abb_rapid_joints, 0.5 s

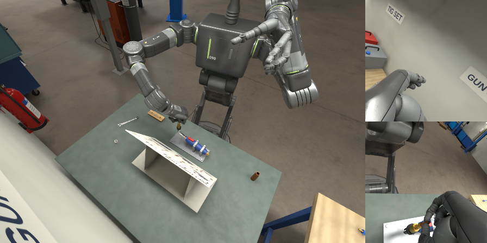R joints 86 31 -95 84 124 -76 -84, 422 -77 181, 0 -1 -100, -64 77 -1, 0, tips 18 36 106, 19 54 108, 7 43 65, -10 40 58, -21 40 52. L joints 90 25 -30 115 29 -112 116, 489 150 659, 76 -57 -31, -61 -79 -4, 96, tips 15 12 123, 21 -106 124, 4 -106 125, -13 -107 122, -28 -104 102. Torso joints 378. Base. Camera 916 159 878, -57 -25 -79, -42 91 1
T_ROB_R: MoveAbsJ [85.9,30.9,-94.6,83.6,123.8,-76.4,-83.8], vmax, fine, tool0;
T_ROB_R: g_MoveTo 0.0;
T_ROB_R: Set_thumb [17.5,36.4,105.8];
T_ROB_R: Set_index [19.2,54.4,108.3];
T_ROB_R: Set_middle [6.8,43.4,65.5];
T_ROB_R: Set_ring [-9.6,40.4,58.2];
T_ROB_R: Set_little [-21.2,40.2,52.3];
T_ROB_L: MoveAbsJ [90.1,25.1,-29.5,115.1,28.9,-112.2,115.6], vmax, fine, tool0;
T_ROB_L: g_MoveTo 96.0;
T_ROB_L: Set_thumb [15.0,12.0,123.1];
T_ROB_L: Set_index [21.1,-105.7,124.2];
T_ROB_L: Set_middle [4.0,-106.2,125.3];
T_ROB_L: Set_ring [-12.6,-106.9,121.5];
T_ROB_L: Set_little [-28.1,-104.4,102.2];
Set_torso [378.0];
Set_base [0.0,0.0,0.0];

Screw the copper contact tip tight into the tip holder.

T_ROB_R: MoveAbsJ [98.4,42.5,-112.1,106.9,103.1,-36.9,-20.2], vmax, fine, tool0;
T_ROB_R: Set_thumb [20.5,56.6,91.8];
T_ROB_R: Set_index [23.7,34.5,93.3];
T_ROB_R: Set_middle [6.8,44.4,63.5];
T_ROB_R: Set_ring [-10.5,41.8,56.7];
T_ROB_R: Set_little [-21.1,40.9,51.4];
T_ROB_L: MoveAbsJ [90.0,25.1,-29.5,114.9,28.8,-112.1,115.6], vmax, fine, tool0;
T_ROB_L: Set_thumb [15.0,11.9,123.1];
Set_base [0.1,0.1,0.0];
